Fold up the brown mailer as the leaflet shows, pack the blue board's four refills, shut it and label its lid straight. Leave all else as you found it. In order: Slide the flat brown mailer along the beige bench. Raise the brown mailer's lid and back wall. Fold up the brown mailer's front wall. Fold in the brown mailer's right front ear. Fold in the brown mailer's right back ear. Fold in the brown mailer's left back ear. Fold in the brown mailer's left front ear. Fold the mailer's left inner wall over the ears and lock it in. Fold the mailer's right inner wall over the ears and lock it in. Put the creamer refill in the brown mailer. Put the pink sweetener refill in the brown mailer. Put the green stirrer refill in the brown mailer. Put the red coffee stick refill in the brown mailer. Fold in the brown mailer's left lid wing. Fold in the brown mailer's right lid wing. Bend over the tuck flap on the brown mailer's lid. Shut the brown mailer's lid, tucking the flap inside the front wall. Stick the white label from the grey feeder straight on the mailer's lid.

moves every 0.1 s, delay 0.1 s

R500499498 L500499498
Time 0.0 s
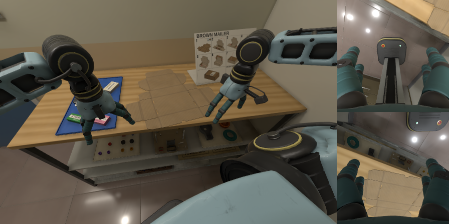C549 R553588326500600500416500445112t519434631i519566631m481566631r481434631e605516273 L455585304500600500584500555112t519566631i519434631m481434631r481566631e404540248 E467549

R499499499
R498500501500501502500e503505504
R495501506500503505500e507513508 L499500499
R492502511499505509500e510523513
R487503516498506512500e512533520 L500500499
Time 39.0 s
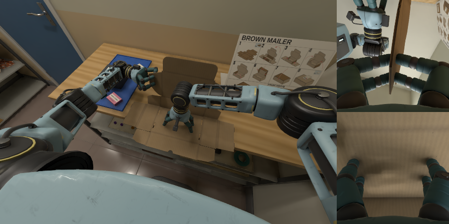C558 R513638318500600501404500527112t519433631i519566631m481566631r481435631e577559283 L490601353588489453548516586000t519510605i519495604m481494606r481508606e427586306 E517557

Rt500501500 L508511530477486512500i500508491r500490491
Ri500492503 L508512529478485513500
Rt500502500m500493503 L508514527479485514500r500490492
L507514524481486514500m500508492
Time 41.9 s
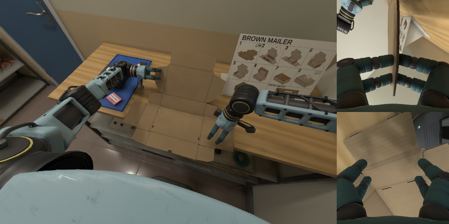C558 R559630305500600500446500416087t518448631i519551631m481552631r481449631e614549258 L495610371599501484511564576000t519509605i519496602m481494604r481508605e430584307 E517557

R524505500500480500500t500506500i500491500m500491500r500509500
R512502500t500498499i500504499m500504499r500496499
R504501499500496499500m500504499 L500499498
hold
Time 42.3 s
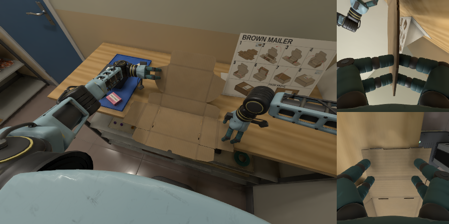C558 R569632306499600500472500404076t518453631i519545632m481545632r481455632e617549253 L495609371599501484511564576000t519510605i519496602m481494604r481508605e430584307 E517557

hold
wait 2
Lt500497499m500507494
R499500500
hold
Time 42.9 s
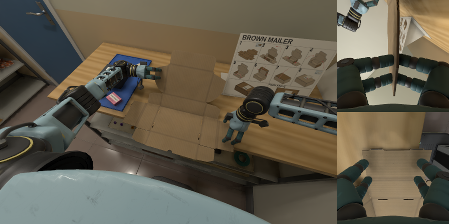C558 R569632306500600500473500404083t518450631i519550631m481550631r481451631e617549254 L496609371599501484511564576000t519509605i519496602m481494604r481508605e430584307 E517557

Li500507492
hold
hold
R499506499
R499512500
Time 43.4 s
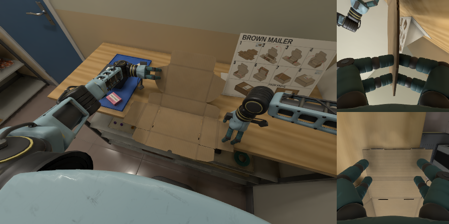C558 R569632306500600500473500404083t518450631i519550631m481550631r481451631e617549254 L496609371599501484511564576000t519510605i519496602m481494604r481508605e430584307 E517557

R499515500
R499515500
R499513499 Li500508491
R500511499 L499499497501500500500
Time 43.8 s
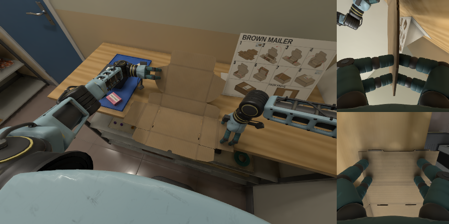C558 R568637306500600500473500404083t518450631i519550631m481550631r481451631e616551255 L496609371599501484511564576000t519509605i519496602m481494604r481508605e430584307 E517557

R500510498500501500500 L497497494504502497500
L494494490508504494500t500497498
L490491484513507491500
Rt500500501 L486488478517509488500
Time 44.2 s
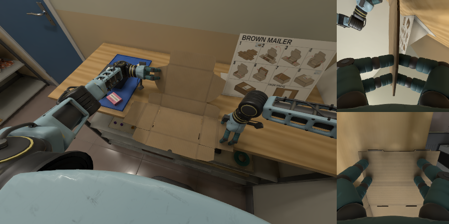C558 R568638307500600500473500404084t518450631i519550631m481550631r481451631e616552256 L495608369598498482516558580000t519510605i519496602m481494604r481508605e430584308 E517557

Rr500499501 L484488474519512487500
Rm500500501 L485489472521513487500
L486490471522513488500
L486492470522513489500
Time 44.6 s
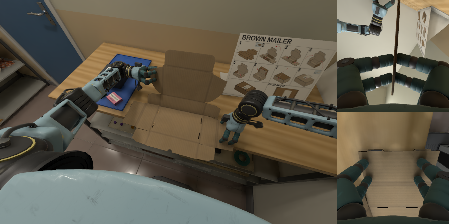C558 R568638308500600501473501404084t518450631i519550631m481550631r481451631e616552257 L490603360594490467535534587000t519510606i519496603m481494604r481508605e427586307 E517557

Rt501500500i500501501 L485495468523510490500
L485499466524507491500i500508490
L485502464526505491500m500508492
Rm500500501r500498500 L484504464526503492500
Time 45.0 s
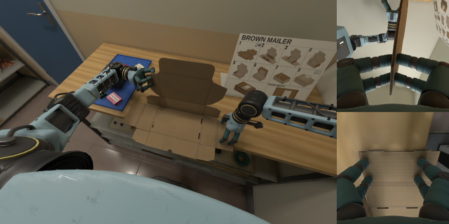C558 R568638308500600500473500404084t519450631i519550631m481550631r481451631e616552257 L486601348588491454546504589000t519510606i519496603m481494605r481508605e420587303 E517557

L484507463526502492500
L484510463526502492500
L484514464526503492500
L485518465527503493500
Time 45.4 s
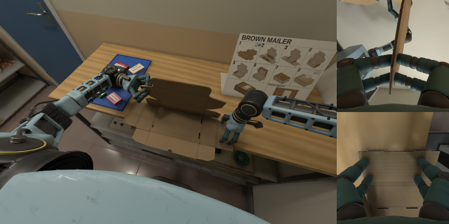C558 R568638308500600500473500404084t519450631i519549631m481550631r481451631e616552257 L483603335587499450547470583000t519510606i519496603m481494605r481508605e408588294 E517557

L485522466527503493500m500509491
L485526467526504494500
Rm500501500 L486529470526505495500
L487531474526506497500m500509490
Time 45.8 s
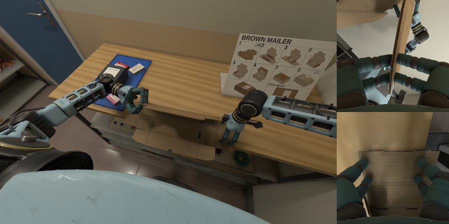C558 R568638308500600500473500404084t519450631i519549631m481550631r481450631e616552257 L479610322585509449546441566000t519511606i519496603m481494605r481508606e399587286 E517557

L489530479525507500500
Ri500502500r500498500 L489528484523509503500
L491522489518508504500
Rt501501500 L492516493513507505500i500507491m500511487
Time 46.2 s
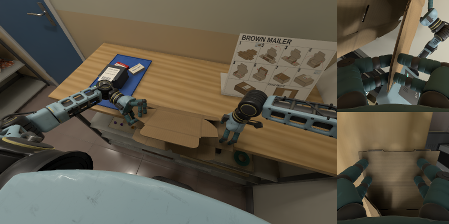C558 R568638308500600500473500404084t519450631i519549631m481550631r481450631e616552257 L476620314581525447550424541001t519513606i519496603m481492607r481508606e395585281 E517557

Rm500501500 L494510497
Lt500492496m500512484r500491493
Rr500497500
hold
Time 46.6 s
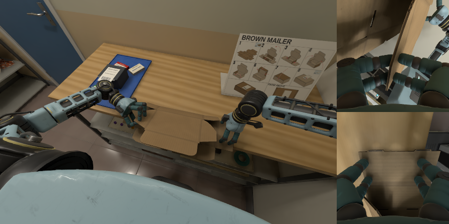C558 R568638308500600500473500404084t519450631i519550631m481550631r481451631e616552257 L476623313579532447553422532001t519514607i519496603m481492608r481508606e394584280 E517557

Rt500501501
hold
Li500506492m500512483
Rr500497500
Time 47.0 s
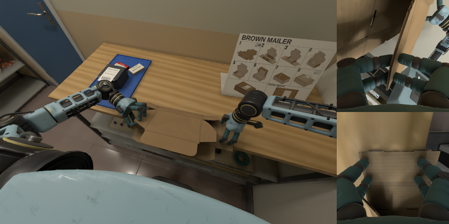C558 R568638308500600500472500404084t519450631i519550631m481550631r481450631e616552257 L476623313578532447553422532001t519514606i519497602m481492608r481508606e394584280 E517557

Rr500498500
Rr500499500
Rm500499500
Rt499500500 Lt500492497i500506493m500512482r500492494
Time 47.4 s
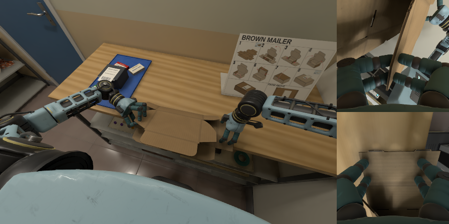C558 R568638308500600500472500404084t519450631i519550631m481550631r481448631e616552257 L476623312578532447554422532001t519514606i519496602m481492608r481508606e394584280 E517557

Rt499500500r500501500 L496500503496500501500t500493498i500505494r500493495
Rt499500500i500501501 L498494507492498500500
Rt500500501r500502500 L500486513485496499500t500495499i500503496m500510485r500495497
Rt501500500m500499501 L502478520478493499500t500497499i500501497m500508487r500497498e509503510
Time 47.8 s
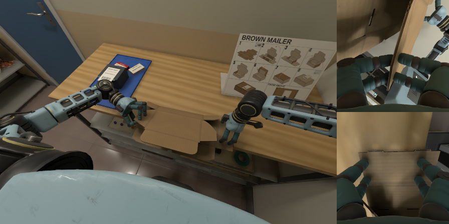C558 R568638308500600500472500404084t518450631i519550631m481550631r481448631e616552258 L476621314579529447552423536001t519513607i519496603m481493607r481508606e394584280 E517557

Rr500503500 L504473525474492499500t500499499i500501498m500504494r500498499
L505472527472492499500t500500499i500501500m500499502r500499500
Rr500503500 L507475528472493501500t500502499i500499500m500497502r500501500
L507478530471495504500t500504500i500497500m500496502r500503500
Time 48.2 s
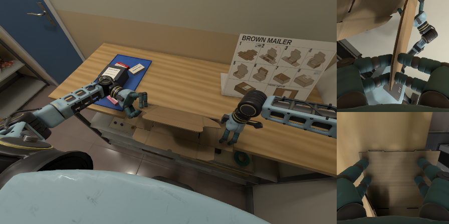C558 R569638308500600500472500404084t519450631i519550631m481551631r481449631e616552257 L478612321585511448547437562002t519513607i519495604m481492606r481509607e398586284 E517557

Rm500498500 L508481531471497506500t500502500i500499499m500498500r500501499
L509483530472498507500t500503500i500498499m500497500r500502499
Rt500500501r500503501 L510485530472499508500t500508501i500487502m500488501r500512500
L510487532472499508500t500507501i500485504m500487501r500514501
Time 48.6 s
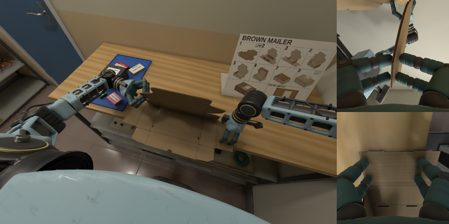C558 R569638308501600500472500404084t519451631i519550631m481551631r481449631e616552257 L480605332586499449547467582009t519517607i519492603m481489607r481512607e405588290 E517557

Rt499499501i500499500m500497501 L510491534472499508500t500507503i500485506m500488503r500512503
Rt499499500 L510494536473498508500t500504503i500490505m500492503r500507504
Rr500504501 L502496534476498508500t500507506i500489508m500490507r500508507
L489497529481499506500t500507505i500491506r500507506
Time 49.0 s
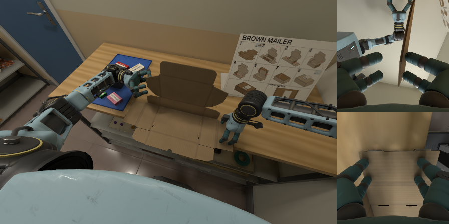C558 R569638307501600500472500404084t519450631i519550631m481550631r481450631e616552257 L483601345587490452548501588034t519526611i519476610m481475610r481526610e415588299 E517557

L476499521488499504500t500505504i500493505
L471500514494499502500
L475500507
Rm500497501
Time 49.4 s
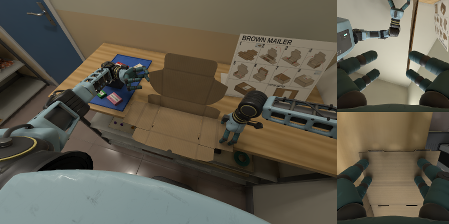C558 R569638307500600500472500404084t519450631i519550631m481550631r481450631e617552256 L475601353588487455547516587048t519532616i519468616m481469615r481531615e422585304 E517557

L495500500
hold
Rm500496501
hold
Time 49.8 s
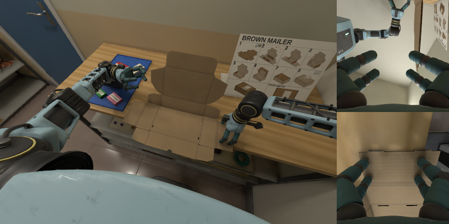C558 R569638307500600500472500404084t519450631i519550631m481550631r481450631e617552256 L472601353588487455547516587048t519532616i519468616m481468615r481532615e422584305 E517557

hold
Rr500504500
Rr500505500 L502500500
hold
Rr500504501 L502500500
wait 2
L500501495498499505500t500505503i500495503m500495504r500506504
L498501490497498511500t500507506i500492507m500492508r500508508
Rm500495501 L495502481494497520500t500506507i500493508m500492508r500508508
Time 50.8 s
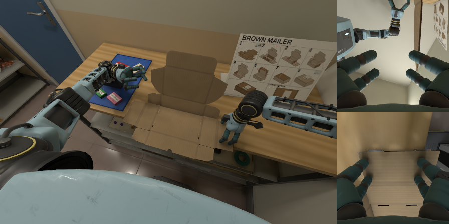C558 R569638307500600500472500404084t518450631i519550631m481550631r481451631e617552256 L472601353589488455546517587050t519533617i519467616m481467616r481533616e421584305 E517557

Ri500499501 L493502474492496527500t500504506i500495507m500494507r500505507
Rr500503501 L493502468490494532500t500505509i500495509m500495509r500505509
L493502466490494534500i500495507m500495507r500505507
L493503466489494535500t500505505i500495505m500495505r500505505
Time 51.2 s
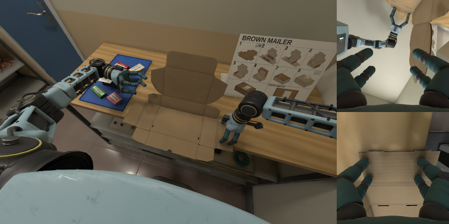C558 R569638307500600500472500404084t518450631i519550631m481550631r481451631e617552256 L470602345591511460534537587067t519541626i519458626m481458626r481542626e403580295 E517557

R501509498 L493503468489494535500t500505502i500495502m500495502r500505502
R501503498r500503501 L495504470490493535500t500506501i500495501m500495501r500505501
R501495498 L500505472490492535500
R501488499m500496501 L509508477492489533500t500505500i500495500m500495500r500505500
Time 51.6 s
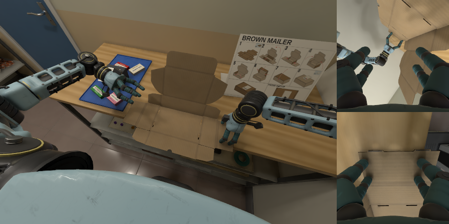C558 R569638307500600500472500404084t518450631i519549631m481549631r481450631e617552257 L468604333582544463506557582080t518548631i519452631m481452631r481548631e390566286 E517557

R500482498t500505500i500496500m500495500r500505500 L517511481494485532500t500505500i500494500m500494500r500506500
R493483493501501500500i500497500m500498500 L523513484498482530500t500506500i500494500m500494500r500506500
R485487488502502500500t501505500i500493495m500497497 L526515486499479529500t500505500i500494500m500494500r500506500
R475488481502505500500t501505496i500497499m500497494r500503495 L528516488501478528500t500505500i500494500m500495500r500505500
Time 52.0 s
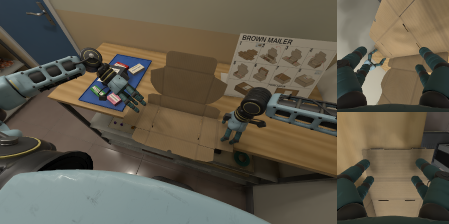C558 R568633306500600500471500404078t518453631i519547632m481544632r481455632e617550254 L472609326564571471468559574092t518555631i519446631m481446631r481554631e387561284 E517557

R467487476503506499500t500506492i500494492m500495491r500504493e496492506 L529516489501477528500t500505500i500494500m500494500r500506500
R461486473503507499500t500505491i500495491m500496491r500505491e491492512 L529516489502477528500t500505500i500495500m500495500r500505500
R460487472504507499500t500505492i500495491m500495492r500505491e488493515 L529516490502476528500t500505500i500495500m500494500r500506500
R460490475506506499500t500504495i500496494m500497496r500505494 L529517491503476528500t500505500i500495500m500495500r500505500
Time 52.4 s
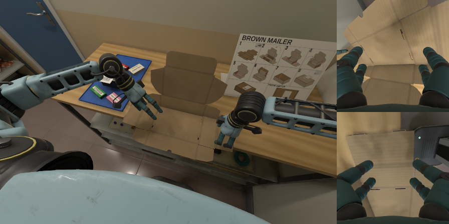C558 R557629299502600504465504406064t519460624i519540625m481539624r481459625e616548256 L481615322541590485432541561106t518561631i519439631m481439631r481561631e393566291 E517557

R460495478508503498500t500505499i500493499m500493498r500507499 L529517494503476527500t500503500
R461503484512498496500t500501498i500498497m500499498r500502497 L529518502504478524500
R461510489515494494500t500503499i500495499m500495499r500505499 L529520512504482519500
R461514492517493493500t500506498i500490497m500490497r500510497 L529525522504488512500
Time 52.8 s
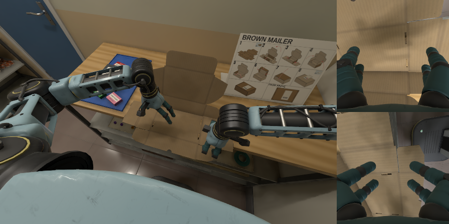C558 R543626291505599514461515409053t519465620i519534620m481534619r481466620e609546264 L491621321511599496408512538112t518566631i519434631m481434631r481566631e411575304 E517557

R461514493517492494500t500499499i500502499m500502499r500498499 L528528528503494506500e541508513
R466512493515493495500i500504499r500496499 L521528523
R474508494512495496500 L513524515501499500500
R486505496508497498500m500503500 L505519506
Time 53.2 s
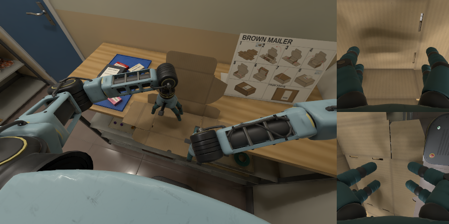C558 R529631289511593534472536411050t519466618i519532618m481532618r481468618e593551276 L501631329499600500404500528112t518566631i519434631m481434631r481566631e427579309 E517557

R494502498 L501515502
L500513500
L500514499
L500513499
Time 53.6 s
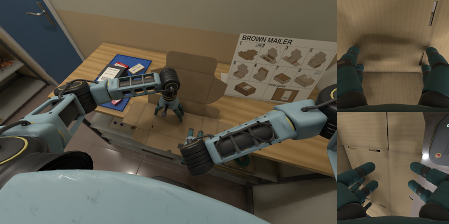C558 R526632289512590541475543413054t519465618i519535618m481535618r481465618e588553279 L502637332500600500404500528112t518566631i519434631m481434631r481566631e429581309 E517557

L500513499
hold
Li500501500m500501500
Lt500497501r500498501
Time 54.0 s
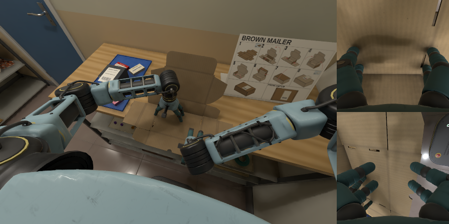C558 R526632289512590541475543413054t519465618i519535618m481535618r481465618e588553280 L502639333500600501404500528112t518568630i519433631m481434631r481567630e430581310 E517557

L499512499r500497501
Li500501501
L499512499t500496501m500501501
Li500502501r500496501
R501500501 Lt500496502r500496502
R502500502 Li500503501m500502501
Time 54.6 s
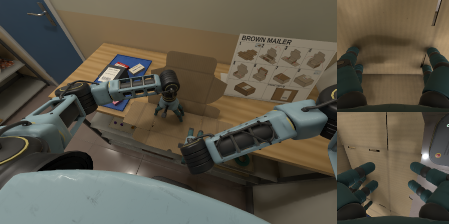C558 R526632290512590541475543413054t519465618i519535618m481535618r481465618e588553280 L502639333500600501404500528112t518567630i519433630m481433631r481567630e430581310 E517557

hold
Lt500495502i500503502
Lm500502501r500495502
hold
Lt500495502m500503501
R496507497 Lt500494502r500495502
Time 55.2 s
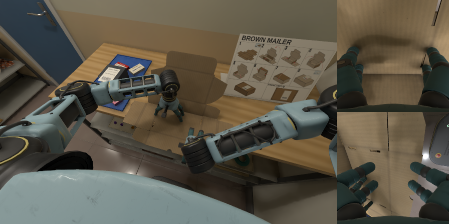C558 R526632290512590541475543413054t519465618i519535618m481535618r481465618e589553280 L502639333500600501404500528112t518567631i519433631m481433631r481567631e430581310 E517557

R490518491 Li500504501
R488527487 Li500504502m500503502
R490529488
R496524493 Lr500494503
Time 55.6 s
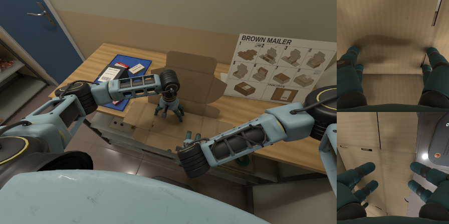C558 R523637287512590541475543413054t519465618i519535618m481535618r481465618e585557282 L502639333500600501404500528112t518566631i519433631m481433631r481567631e430581310 E517557

R500515501 Lt501494503i500505502m500504502
R504507510
R506502519 Lr500494502
R507496521499500500500 Lt500494502i500505501m500504501
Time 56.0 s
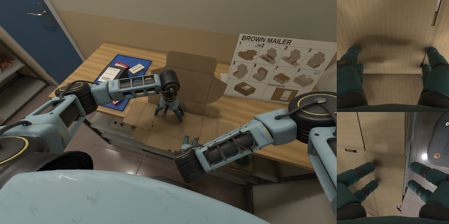C558 R523644287512590541475543413054t519465618i519535618m481535618r481465618e583561282 L502639333500600501404500528112t519566631i519433631m481433631r481567631e430581310 E517557

R505490514
R503481509498500501500 Lr500494502
R502473509497500501500 Li500506502m500505501
R503468514497500501500
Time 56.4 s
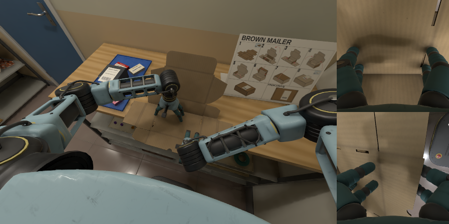C558 R524641292512591540475542413055t519465618i519536618m481536618r481465618e586558281 L502639333500600501404500527112t519566631i519433630m481433631r481566631e430581310 E517557

R505468520497500501500 Lt500493502r500493502
R507472525m500499499
R508477530m500498499 Li500506503
R510484534499500500500i500498499 Lm500505502
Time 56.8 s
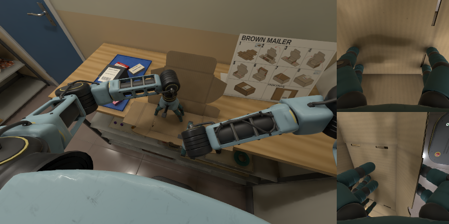C558 R526630297510592537475538411056t519465618i519537619m481537619r481465618e590550279 L502639333500600501404500527112t519566631i519433630m481434630r481566631e430581310 E517557

R510492536 Li500507503
R511500536i500497498 Lt500493503m500505503
R510508535m500497498
R509512529 Lm500506503
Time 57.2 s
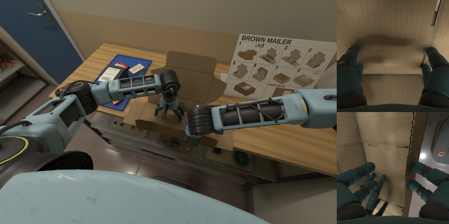C558 R529627309510593536475537411056t519465618i519536618m481537619r481465618e593548278 L502639333500600501404500527112t519566631i519433631m481433630r481566631e430581310 E517557

R506511521i500498499m500497498 Li500508503
R504508512
Ri500501501
Lm500506502
